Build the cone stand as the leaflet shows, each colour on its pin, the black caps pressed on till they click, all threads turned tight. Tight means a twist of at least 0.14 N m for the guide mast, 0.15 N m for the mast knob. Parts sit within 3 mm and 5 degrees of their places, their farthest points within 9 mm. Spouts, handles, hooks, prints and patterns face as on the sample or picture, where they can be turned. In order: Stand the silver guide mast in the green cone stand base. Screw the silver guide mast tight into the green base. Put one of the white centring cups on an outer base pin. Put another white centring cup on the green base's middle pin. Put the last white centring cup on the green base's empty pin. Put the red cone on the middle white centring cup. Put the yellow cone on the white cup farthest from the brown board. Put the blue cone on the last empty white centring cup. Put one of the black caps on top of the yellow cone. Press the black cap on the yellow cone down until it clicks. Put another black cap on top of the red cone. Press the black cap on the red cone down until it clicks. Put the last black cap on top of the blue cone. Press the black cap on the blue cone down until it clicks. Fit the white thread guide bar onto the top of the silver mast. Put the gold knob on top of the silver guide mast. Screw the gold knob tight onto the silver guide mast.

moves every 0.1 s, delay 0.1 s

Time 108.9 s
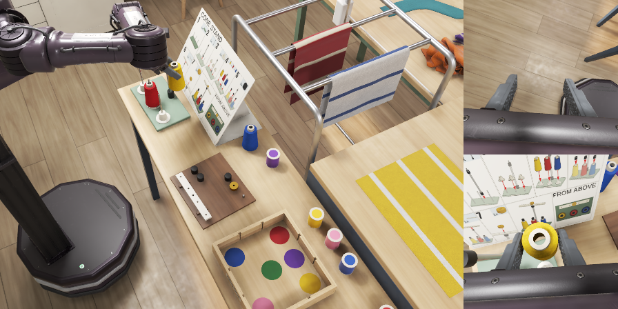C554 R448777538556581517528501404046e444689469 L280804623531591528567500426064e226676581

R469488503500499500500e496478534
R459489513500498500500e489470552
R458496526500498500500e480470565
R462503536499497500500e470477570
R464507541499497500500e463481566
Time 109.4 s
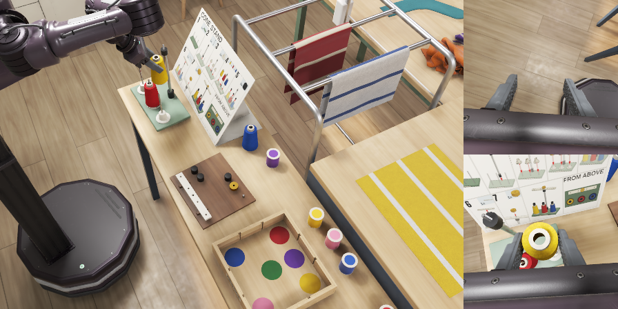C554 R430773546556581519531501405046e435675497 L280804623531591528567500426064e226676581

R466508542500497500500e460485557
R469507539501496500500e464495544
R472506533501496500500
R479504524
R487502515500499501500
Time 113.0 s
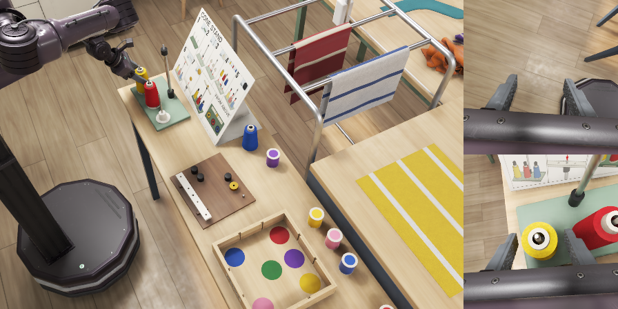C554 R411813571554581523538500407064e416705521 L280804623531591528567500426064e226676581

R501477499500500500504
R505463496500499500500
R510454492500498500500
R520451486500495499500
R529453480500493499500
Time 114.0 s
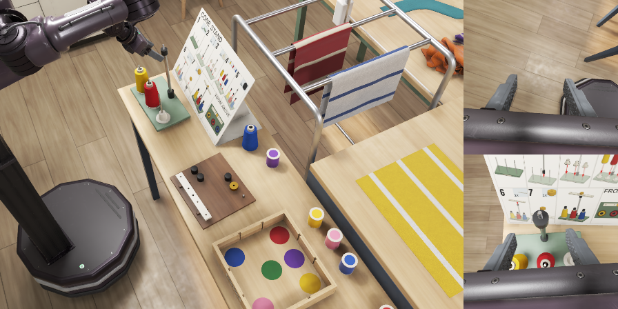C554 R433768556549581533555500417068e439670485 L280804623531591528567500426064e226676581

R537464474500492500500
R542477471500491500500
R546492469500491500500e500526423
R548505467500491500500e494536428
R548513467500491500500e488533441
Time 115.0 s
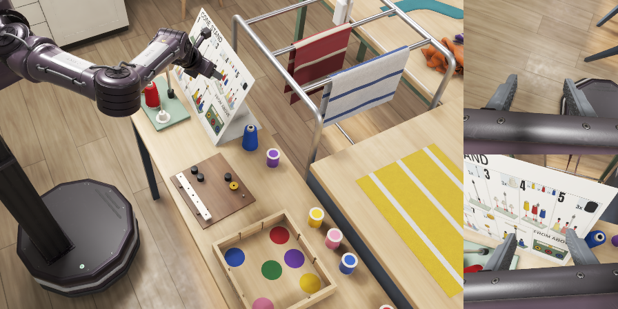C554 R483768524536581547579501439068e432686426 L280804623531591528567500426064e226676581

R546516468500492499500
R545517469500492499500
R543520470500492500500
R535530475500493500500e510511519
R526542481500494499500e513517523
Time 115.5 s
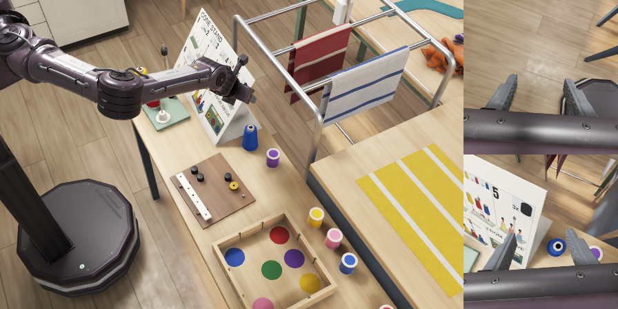C554 R507780508528581552588501452068e435689430 L281804622531591528567500426064e226676581

R514549489500496499500
R504547497500498500500
R499535500500499500500
R498522500
R498510500500500499500
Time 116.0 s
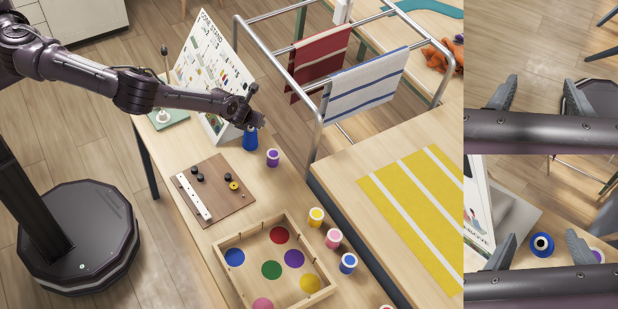C554 R511802506526581553590500456068e439698440 L281804623531591528567500426064e226676581

hold
R499499499
hold
R499501499
R499510500
R498520501500500501500
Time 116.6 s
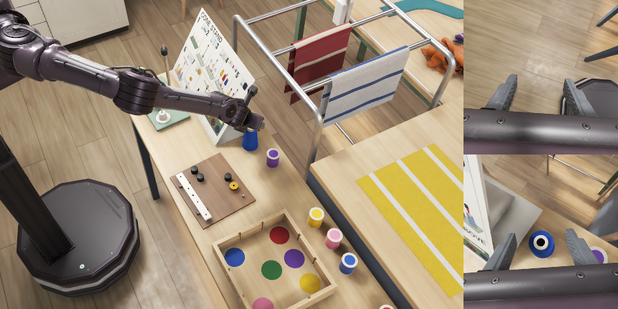C554 R511803506526581553590500456068e439700441 L281804623531591528567500426064e226676581

R499527501
R499529500
R498523499
R499514499
R499506499
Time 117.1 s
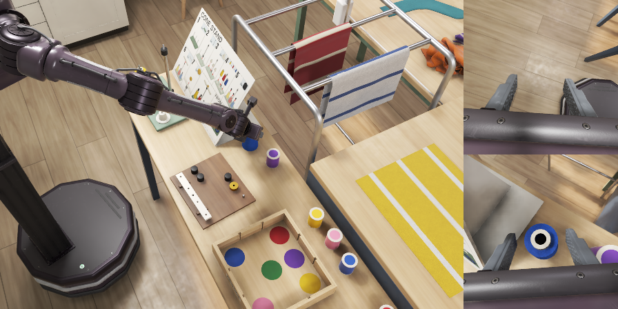C554 R511817506525581553590501456068e439709448 L281804623531591528567500426064e226676581

hold
hold
R499499500500499500472
hold
R500499499500500500500
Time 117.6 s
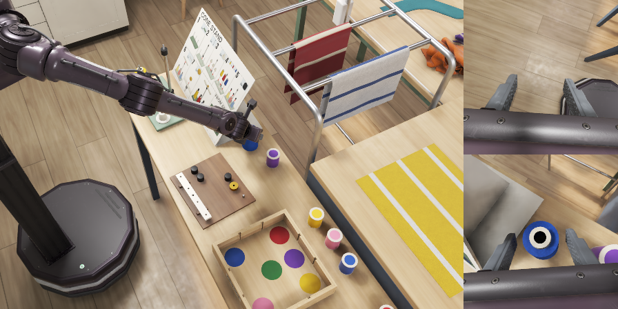C554 R510818506525581553590501457068e439710449 L281804623531591528567500426064e226676581

R500499499
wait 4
R499499499500500500493
R499499499500500500504
hold
hold
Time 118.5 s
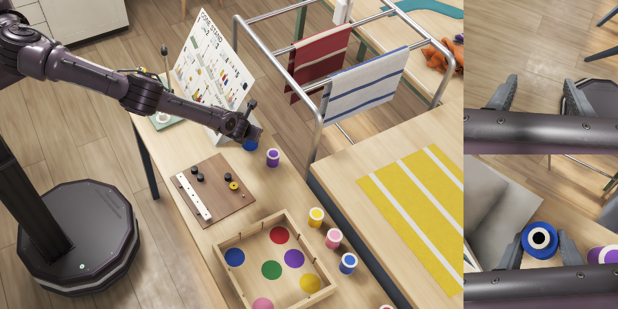C554 R511818506525581553590501457045e439710449 L281804623531591528567500426064e226676581

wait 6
R500499500
hold
hold
hold
R499488500
R498476500
R494463498
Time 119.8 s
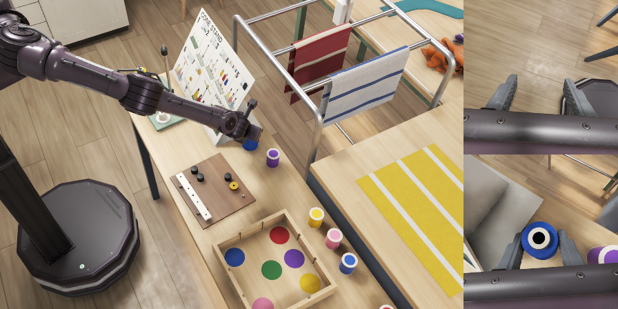C554 R511815506525581553590500457045e439706446 L281804623531591528567500426064e226676581

R486455495500499500500
R472456492500498500500
R458462489500497500500
R451465489500496500500
R450467492500495501500
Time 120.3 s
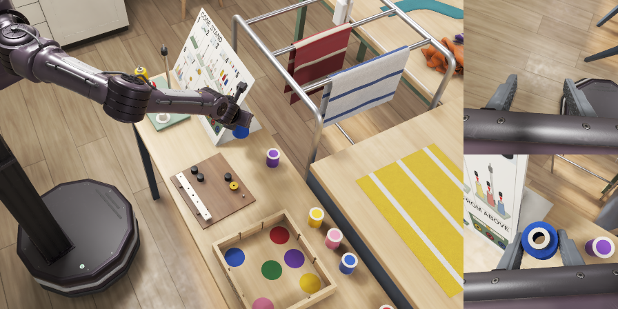C554 R497794502524581553591500459045e431692423 L281804622531591529567500426064e226676581

R448471501500495501500
R447476510501496501500
R447481519501496501500
R448486526500496500500
R449491531500496500500
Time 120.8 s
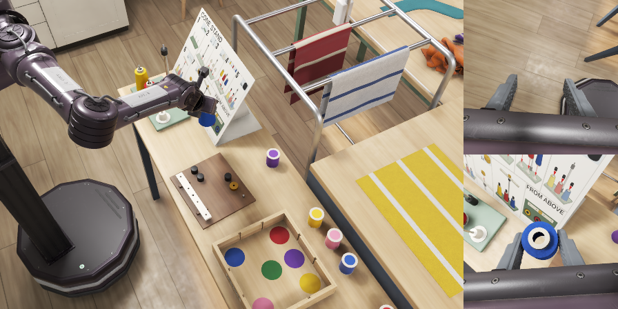C554 R468780507519581555594501467045e420691410 L281804622531591529567500426064e226676581

R452495534500496500500
R453497536500496501500
R454497537500496501500
R456497535501496500500e522498527
R461497531501497500500
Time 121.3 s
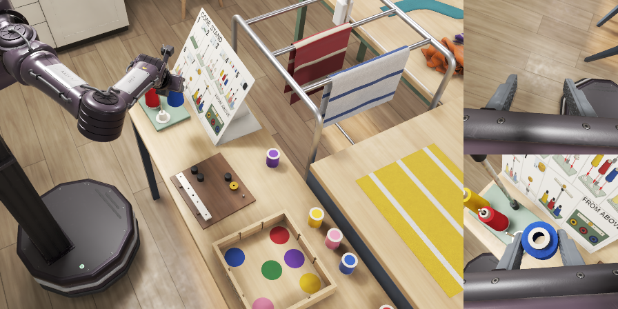C554 R442778527514582556596501474045e429691420 L281804623531591528567500426064e226676581

R472497522
R481499513500499501500
R491499506
R497499500500499500500
hold
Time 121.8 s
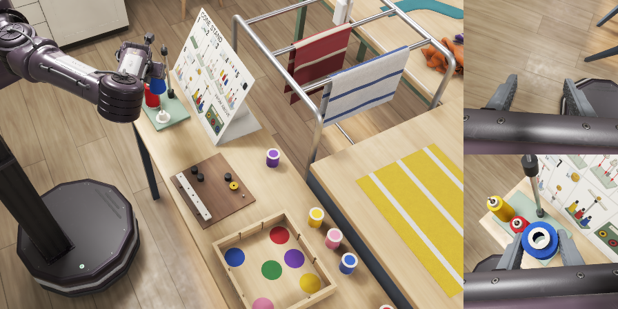C554 R431778536513581557597501476045e434690427 L280804623531591528567500426064e226676581

hold
hold
hold
R500500499
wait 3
R499503498501500499500
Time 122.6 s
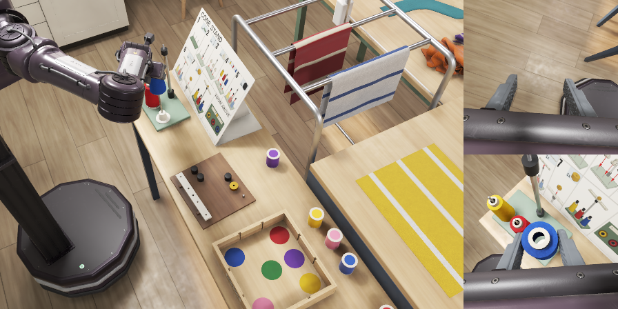C554 R431778536513581557597501477045e434690427 L280804623531591528567500426064e226676581

R499507497
R499509498
R499510499
R500512499
R500515498
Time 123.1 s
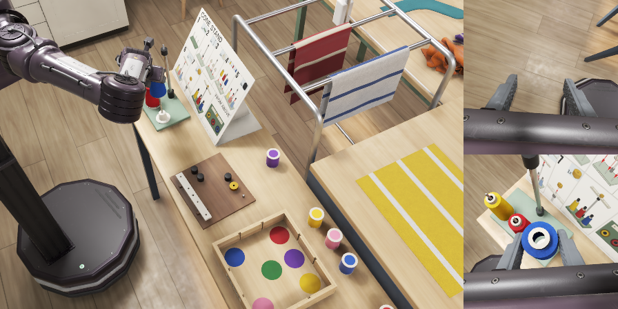C554 R431783536513581557597501477045e434692429 L280804623531591528567500426064e226676581

R500524498
R499534499
R499541499
R500544499
R500537498
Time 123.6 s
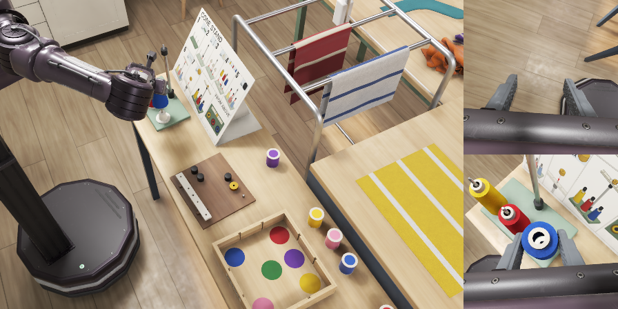C554 R431800536513581557597501477045e437699437 L280804623531591528567500426064e226676581

R499528498
R499520498
R499514498
R500507499
hold
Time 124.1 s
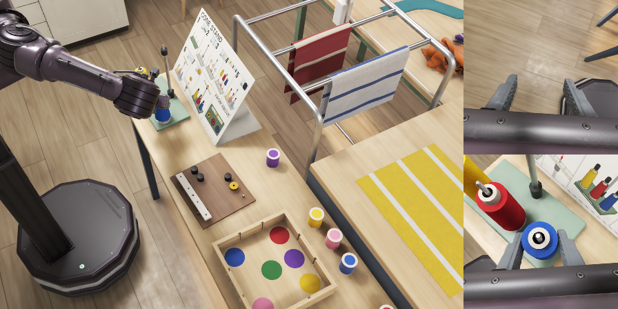C554 R431813536513581557597501477045e438705442 L280804623531591528567500426064e226676581

hold
R500501499500500500519
hold
hold
hold
hold
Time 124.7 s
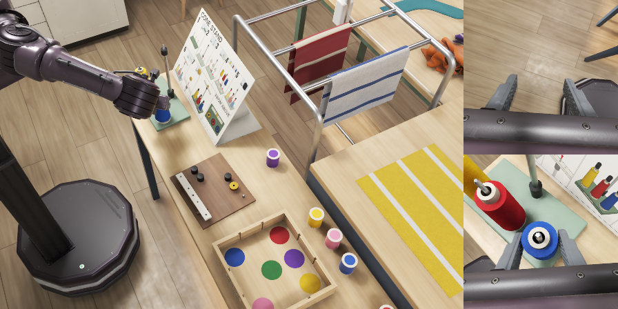C554 R431814536513581558597501477061e438705442 L280804623531591528567500426064e226676581

hold
hold
hold
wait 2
R500489499
R500478499
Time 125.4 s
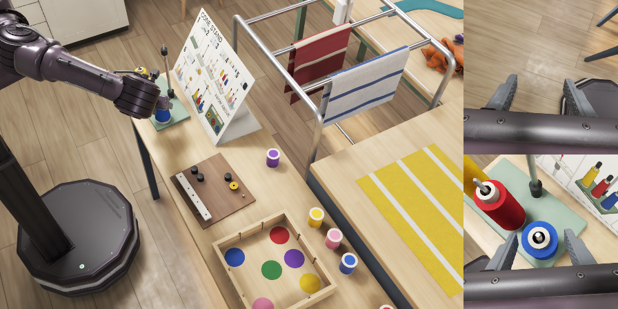C554 R431813536513581557597501477064e438704441 L280804623531591528567500426064e226676581

R500464498499500500500
R501455496499500500472
R507457484498498500500
R514468470496497501500
R521491459495496501500
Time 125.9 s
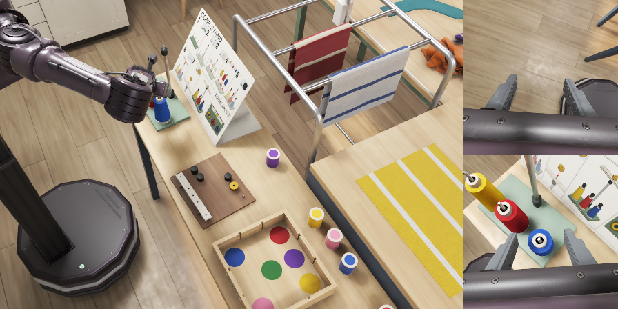C554 R433793531512582555598500478064e432694426 L280804623531591528567500426064e226676581

R525512453494495501500
R526521451494495501500
R526522451494496501500
R525523451493496501500
R524522452493496501500
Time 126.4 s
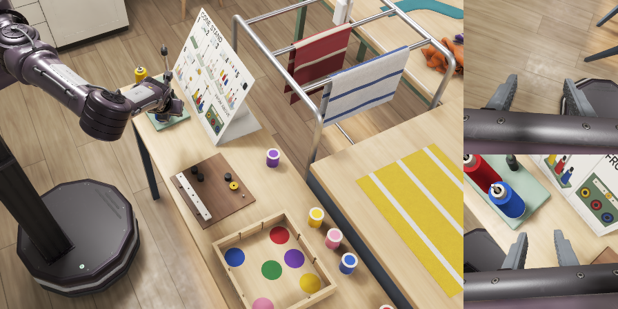C554 R447800506506588547599500487036e425693415 L281804623531591528567500426064e226676581

R524522452494495500500
R524522452494495500500
R522523456494496500500
R519524464495497500500
R511521477497498500500
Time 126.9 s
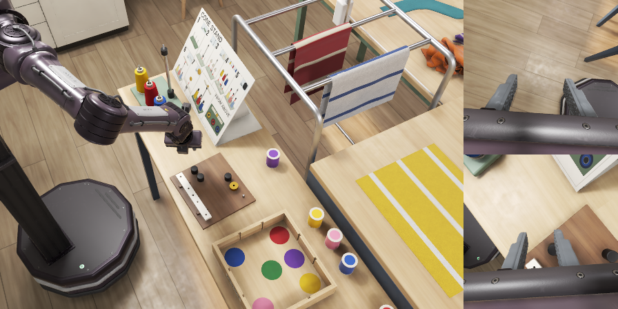C554 R460813481502593537600500495036e425694416 L281804622531591529567500426064e226676581

R505516489498499500500
R501508496
R499502499
hold
hold
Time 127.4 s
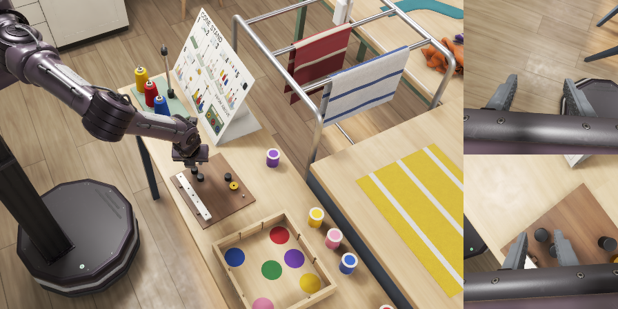C554 R462819476501594534600500497036e427695418 L281804623531591528567500426064e226676581

hold
hold
R500507501
R500516501
R499522501
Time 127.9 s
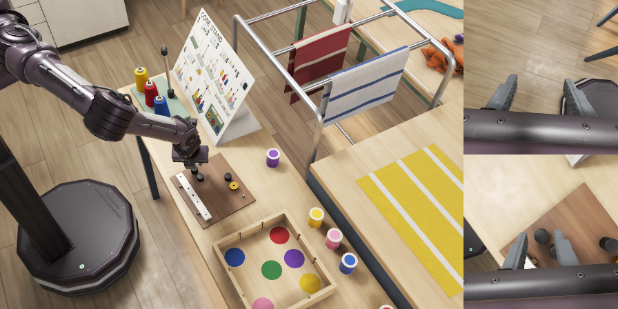C554 R462823476501594534600500497036e429697421 L280804623531591528567500426064e226676581

R499524500
R499519500
R499511499
R500505499
R499501499
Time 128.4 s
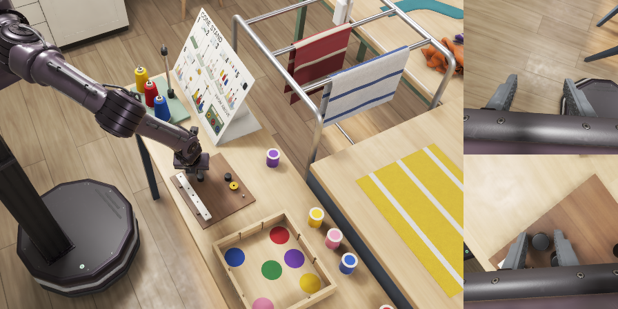C554 R462832477501594534600500497036e432701426 L281804623531591528567500426064e226676581

hold
R500499500500499499481
R500499500
R499499499500500500500
hold
hold
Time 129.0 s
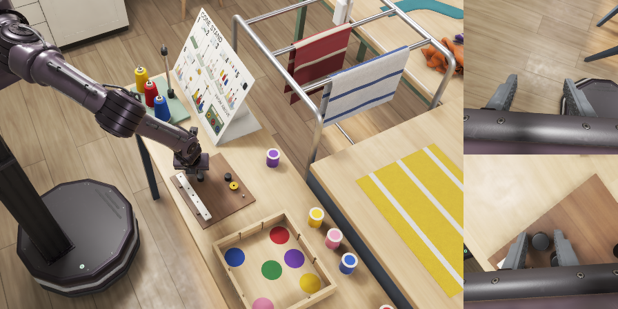C554 R462831477501594534600500497036e431701426 L281804623531591528567500426064e226676581

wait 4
R499500500500500500492
hold
hold
R499489500
R498477501
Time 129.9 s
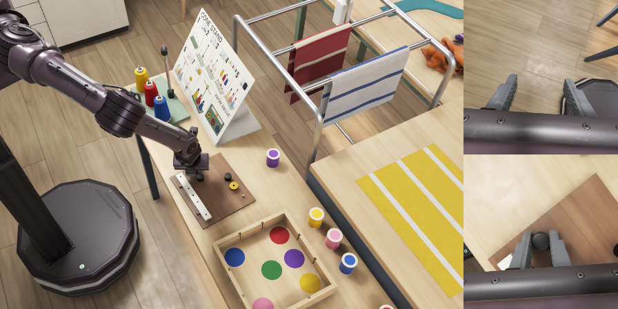C554 R462831477501594534600500497023e431700425 L281804623531591528567500426064e226676581

R491468507500503500500
R480465515500506500500
R468471525500510500500
R460480533500513500500
R457485537500514500500
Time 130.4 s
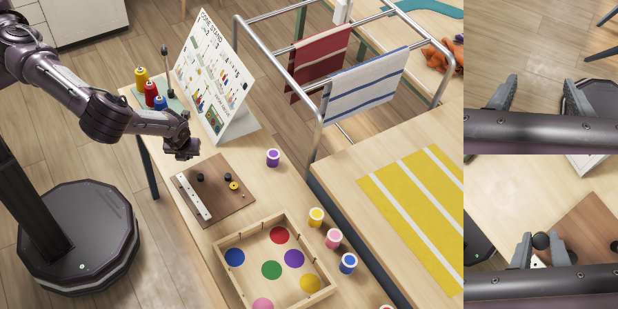C554 R451815485505594533599500485023e425694416 L280804622531591529567500426064e226676581

R457486537500514500500
R458486538500514500500
R461485541501514500500
R464485543501514500500e522510535
R467485545500514500500e526512549
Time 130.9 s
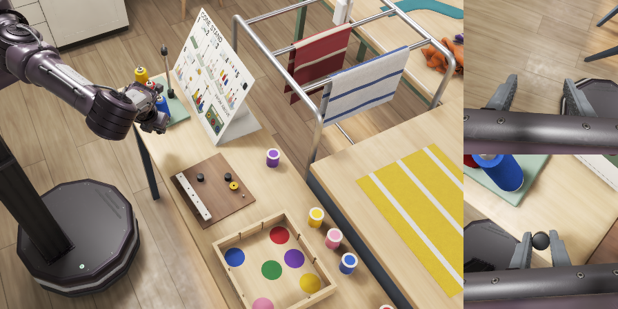C554 R429807507514594531591500459023e432698426 L281804623531591528567500426064e226676581

R472485548500514500500e525515559
R475486551500515501500e521518568
R479486553500515501500e514517576
R482486553500515500500
R484486553500514500500
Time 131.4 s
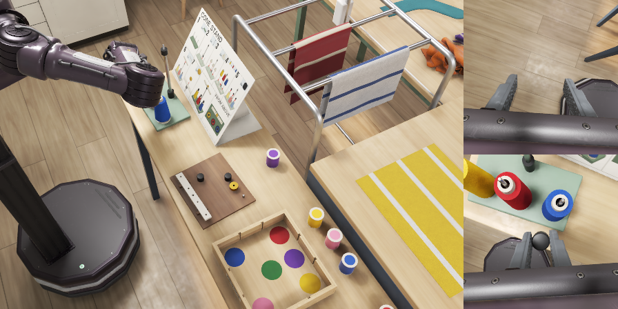C554 R415799535522594526577500436023e441707464 L281804623531591528567500426064e226676581

R484486552500514500500e490506575
R485487550500514500500e486491574
R487488545500512500500e483480566
R490491533500509500500e484478549
R494494520500506500500e489483530
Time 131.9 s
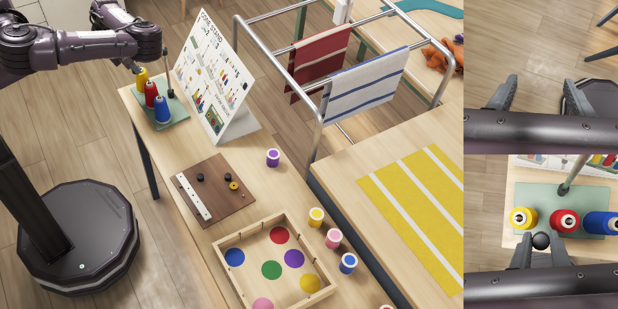C554 R407793563528594520560499420023e434702499 L280804623531591528567500426064e226676581

R498496508e494492514
Re498498504
hold
R500500498
hold
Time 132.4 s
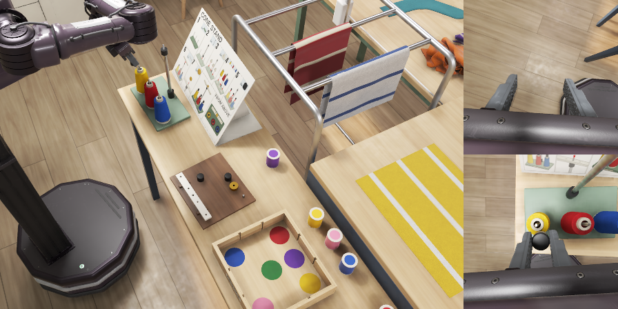C554 R407792567528594519557499418023e433700502 L280804622531591528567500426064e226676581

hold
R503502503
R506504507501500500500
R507505508
R507505508501500499500
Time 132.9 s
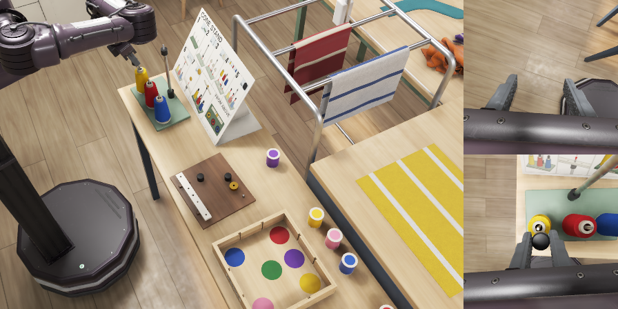C554 R408793569528594519557500418023e432700503 L280804623531591528567500426064e226676581

R504506504
R501508500
R499509499
R499510498
R500509498
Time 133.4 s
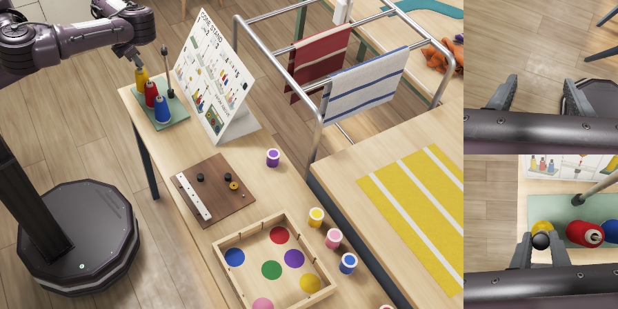C554 R409798571529594519556500417023e431703504 L280804623531591528567500426064e226676581

R500509499
hold
hold
hold
hold
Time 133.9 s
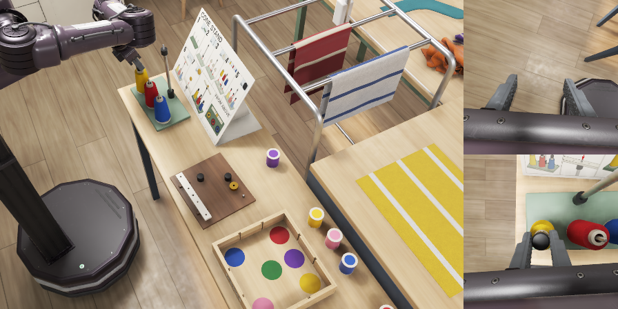C554 R410801571529594519557500418023e431704504 L280804623531591528567500426064e226676581

R500499499500500500511
hold
hold
hold
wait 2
R500498498
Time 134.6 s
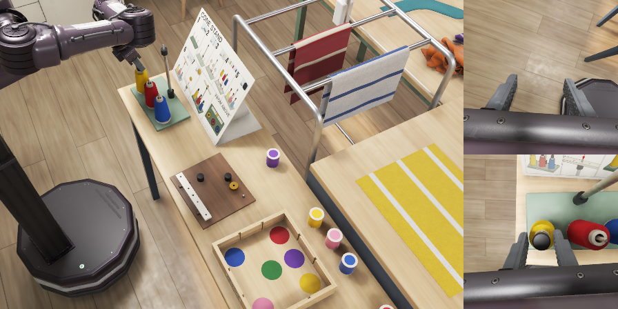C554 R410801571529594519557500418034e431704504 L280804623531591528567500426064e226676581

R500492498
R500485499
R502484500
R503487501
R502492500
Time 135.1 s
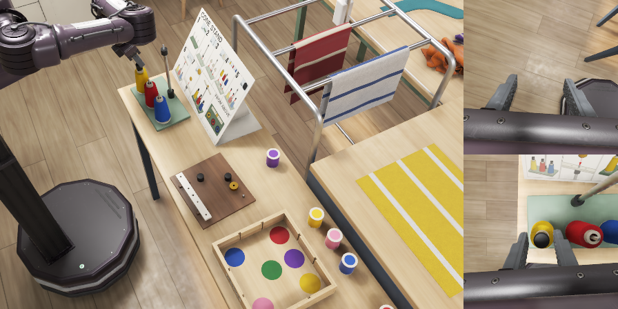C554 R410795572529594519557500418034e432701504 L280804623531591528567500426064e226676581

hold
hold
R500499499501500500466
hold
hold
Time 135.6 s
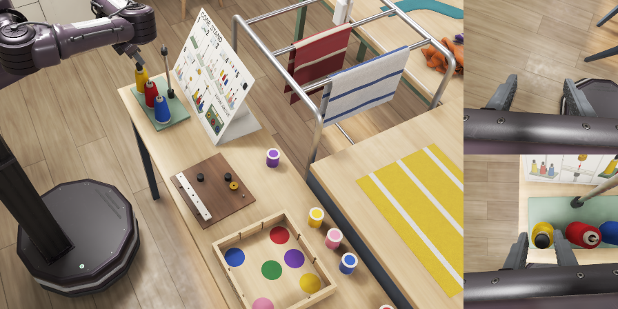C554 R410794572529594520557500418034e432701503 L280804623531591528567500426064e226676581

hold
hold
hold
hold
hold
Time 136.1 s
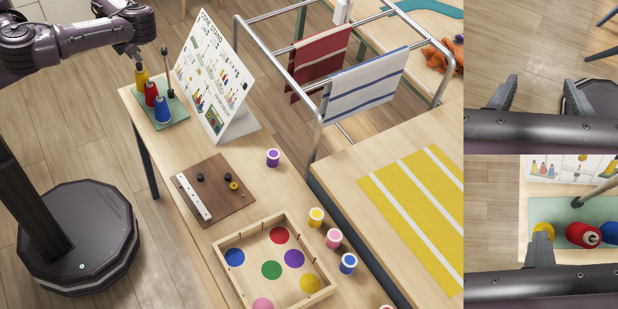C554 R410794572529594520557500418000e432701503 L280804623531591528567500426064e226676581

R500500498
R500503498
R500506499
R500506499
R500504498
R500502498
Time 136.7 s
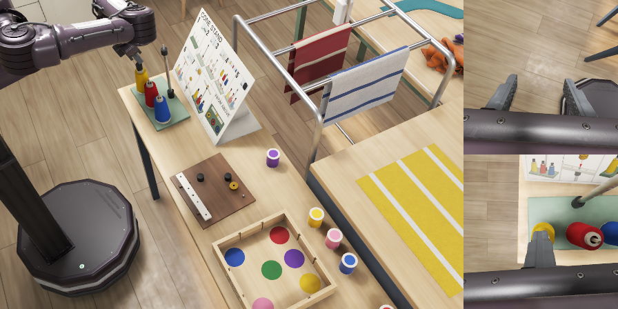C554 R411796572529594520557500418000e432702503 L280804623531591528567500426064e226676581

hold
hold
R500505498
R500509498
R500514498
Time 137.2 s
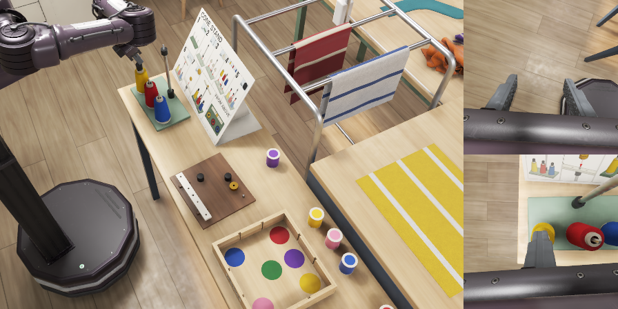C554 R411796572529593521557500418000e432702503 L280804622531591529567500426064e226676581

R500517498
R500518498
hold
hold
R500511498
R500504498
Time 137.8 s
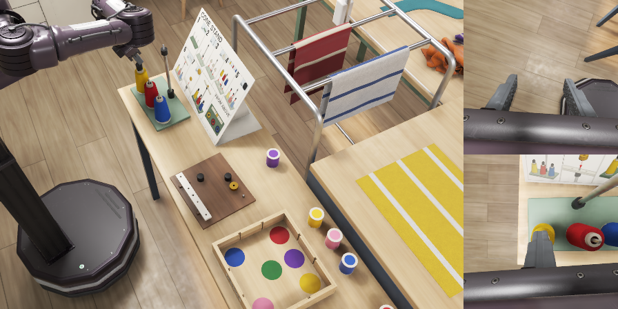C554 R411796572530593521557500418000e432702504 L280804622531591529567500426064e226676581

R500503498
hold
hold
hold
R500506498
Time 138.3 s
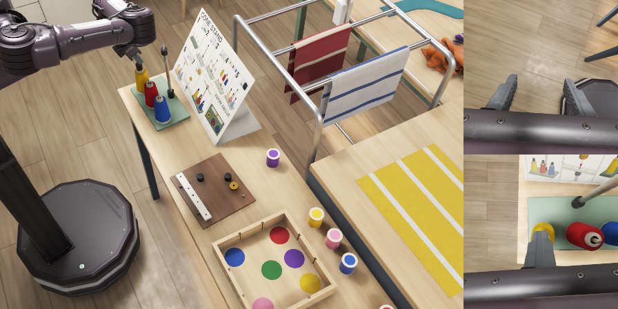C554 R411796572529594520557500418000e432702503 L280804623531591528567500426064e226676581

R500509498
R500513498
R500517498
R500522498
R500525498
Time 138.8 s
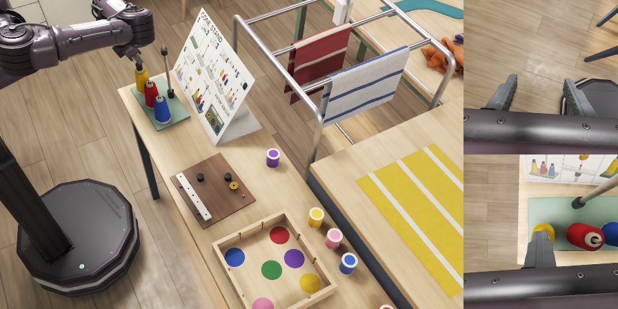C554 R411796572530593521557500418000e431703503 L280804622532590529567500426064e226676581

R500526498
hold
hold
R500515498e498503502
R500505498
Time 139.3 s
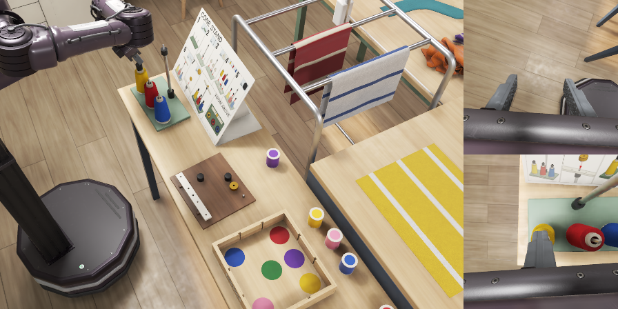C554 R411796572530593521557500418000e431702504 L280804622531590529567500426064e226676581

R500503498
hold
hold
hold
R498498498500500501536
